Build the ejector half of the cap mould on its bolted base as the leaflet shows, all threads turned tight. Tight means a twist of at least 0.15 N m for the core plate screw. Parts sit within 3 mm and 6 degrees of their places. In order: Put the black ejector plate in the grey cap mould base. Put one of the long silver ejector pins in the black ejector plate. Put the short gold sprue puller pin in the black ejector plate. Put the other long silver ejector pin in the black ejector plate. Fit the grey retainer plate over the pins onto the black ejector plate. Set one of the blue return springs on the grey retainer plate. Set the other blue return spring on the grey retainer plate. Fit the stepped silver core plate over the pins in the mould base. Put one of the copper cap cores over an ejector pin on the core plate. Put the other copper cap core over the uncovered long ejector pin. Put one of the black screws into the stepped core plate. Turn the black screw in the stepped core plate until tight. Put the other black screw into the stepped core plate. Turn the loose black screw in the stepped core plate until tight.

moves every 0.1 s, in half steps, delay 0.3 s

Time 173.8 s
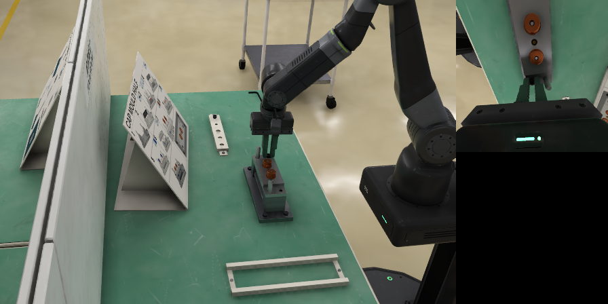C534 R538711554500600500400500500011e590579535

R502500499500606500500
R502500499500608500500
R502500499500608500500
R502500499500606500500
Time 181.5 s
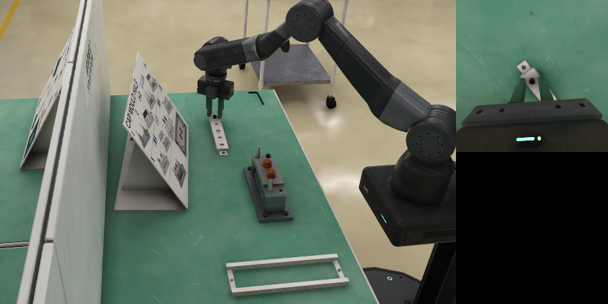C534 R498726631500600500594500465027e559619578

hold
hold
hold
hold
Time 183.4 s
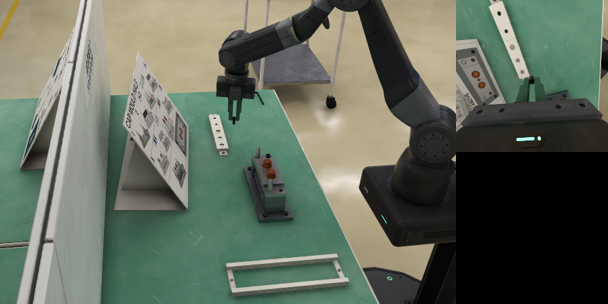C534 R514705590500600500600500496011e577588553

R540472403500478500500
R539478401500478500500
R541484401499478498500
R541492401499478498500
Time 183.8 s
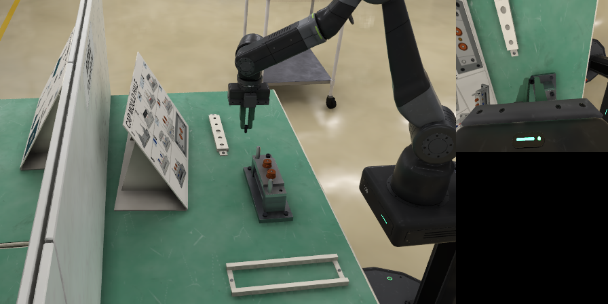C534 R523699569500600500599500513011e588580542

R541498401498478501500
R541502401498478501500
R541502401498478501500
R541504401499478498500
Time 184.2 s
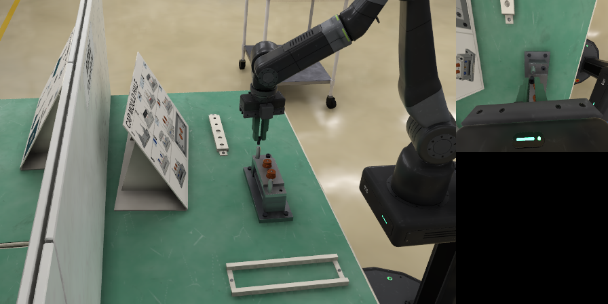C534 R531695548500600501596500529011e598575532

R539510406499478498500
R530530430497484499500
R519550459498490501500
R507548481
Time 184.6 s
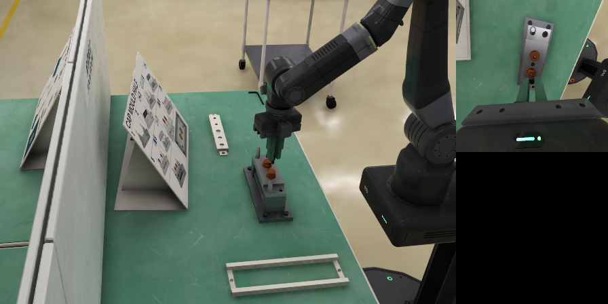C534 R539696527500600501590500544011e605572525

R504534494
R503516501
hold
hold
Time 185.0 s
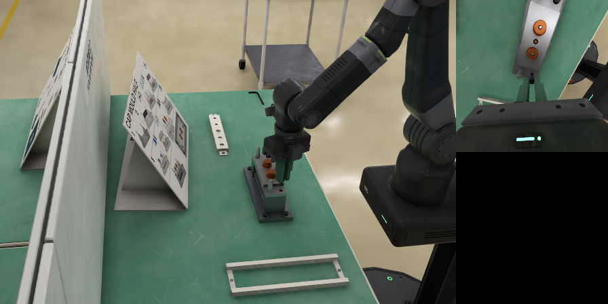C534 R544704516500600500586500552011e602574520

hold
hold
R500500500
R499502503
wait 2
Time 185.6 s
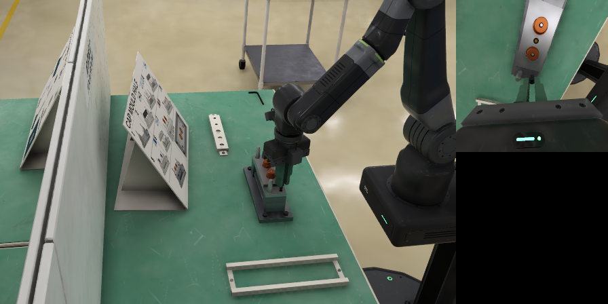C534 R544707516500600500586500552011e601575519

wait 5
R502502499
R504504498
R502508499
R503508501
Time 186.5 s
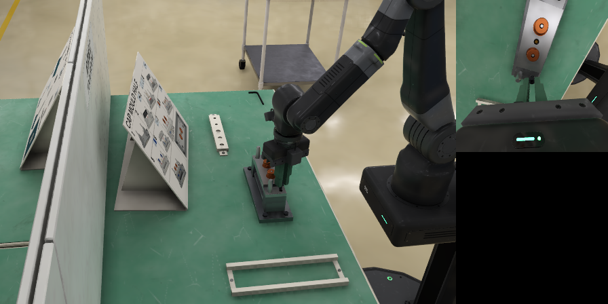C534 R544707517500600500586500551011e600575519

R503510501
R503508501
R500508500
R500506500
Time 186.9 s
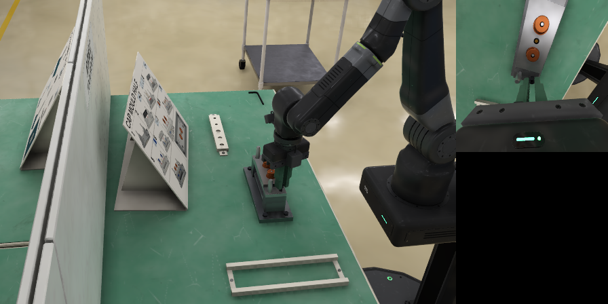C534 R544709517500600500586500552011e599575519

hold
hold
R498502501500532500500
R498502501500566500500
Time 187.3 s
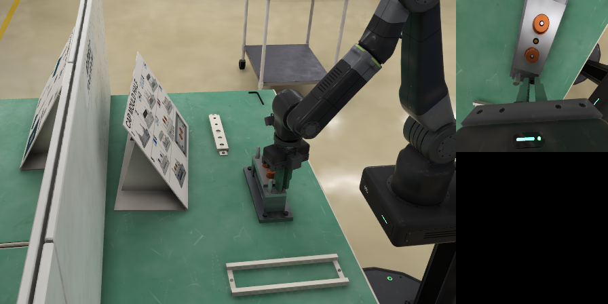C534 R544710517500600500586500551011e597576518

R499502503500582500500
R499502503500582500500
R499502503500582500500
R501502502501578502500
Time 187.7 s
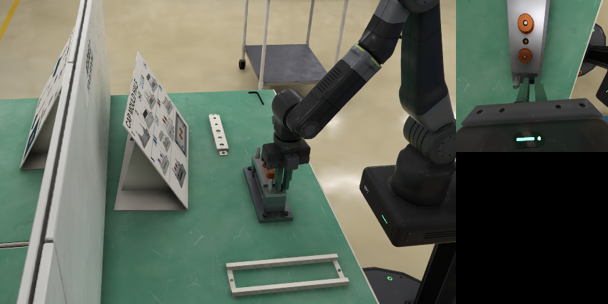C534 R544710517500600500597500523011e597576518

R501502502501550502500
hold
R501502502500504500500
hold
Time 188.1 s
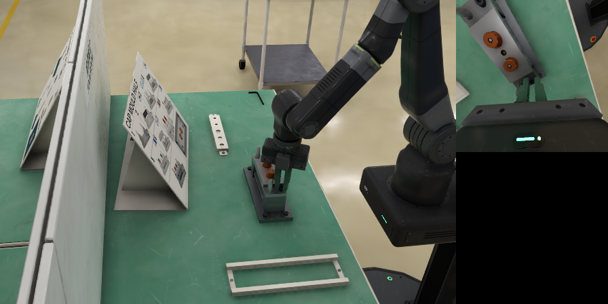C534 R544710517500600500596500473011e597576518

R501500502
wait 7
R501500502500500500510
R501500502500500500505
hold
hold
hold
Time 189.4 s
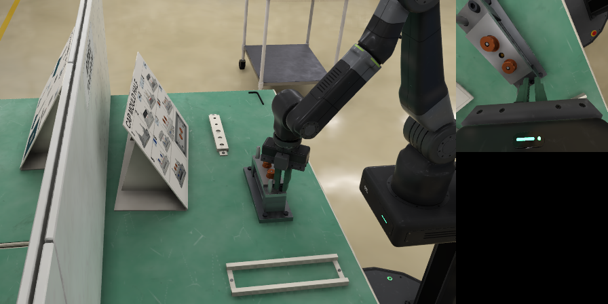C534 R544710517500600500593500464011e597576518

R503496501
R503490501
R501490502500470500500
R500494500500426500500
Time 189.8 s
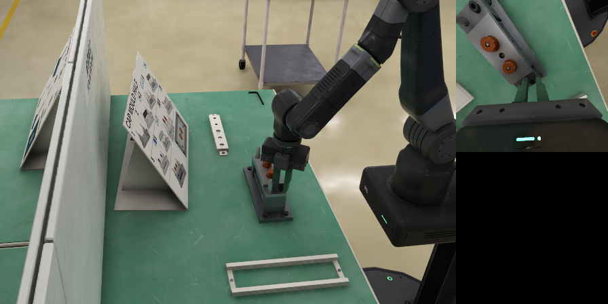C534 R544710517500600500593500464016e597576518

R502498499500396500500
R502500499500388500500
R503500501500386500500
R501498502500386500500
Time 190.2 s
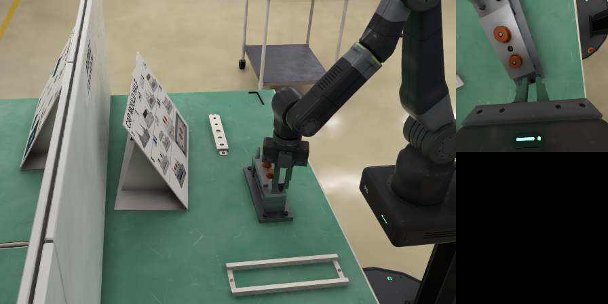C534 R543709517500600500600500499016e598576519

R501498502500386500500
R500500500500388500500
R502500499500388500500
R502498499500386500500
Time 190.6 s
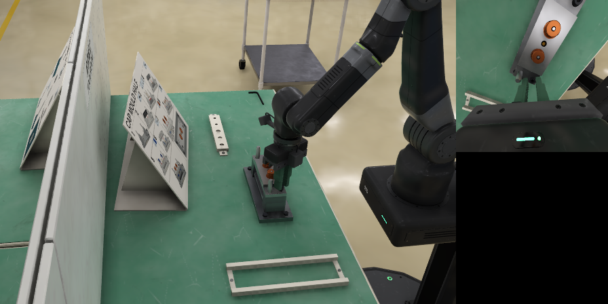C534 R544709517500600500568500574016e598576519

R503498501500386500500
R503500501500386500500
R503500501500386500500
R500500500500386500500
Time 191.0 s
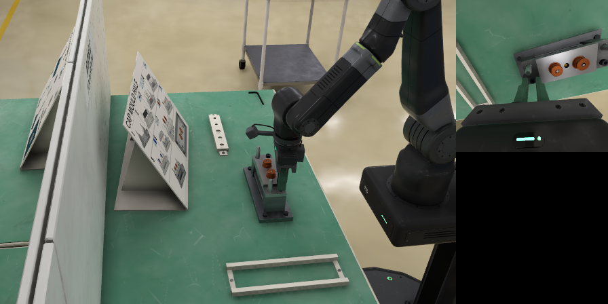C534 R544709517500600500501500600016e598576519

R500498500500386500500
R501498502500386500500
R503498501501388502500
R503500501501388502500
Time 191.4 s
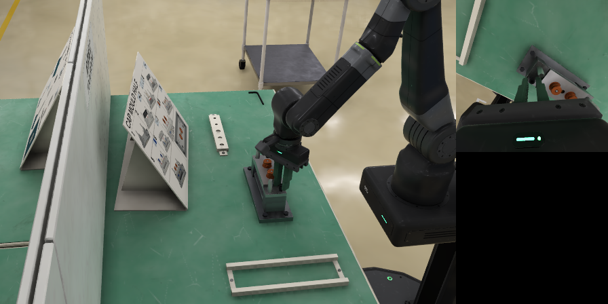C534 R543709517500600500420500560016e598576519

R502500499500386500500
R500500500500386500500
R500502500500416500500
R503506501500460500500
